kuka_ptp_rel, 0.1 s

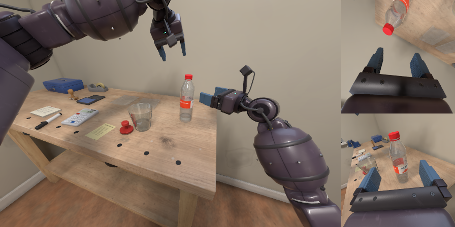R joints 73 23 -11 104 -119 48 -16, 776 24 173, 50 87 -2, 87 -50 0, 94. L joints 133 72 -69 96 -94 84 -109, 781 182 316, 55 -11 -83, -19 95 -25, 66. Torso joints 103. Camera 316 30 338, 82 29 -50, 33 -94 0

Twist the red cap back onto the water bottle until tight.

END
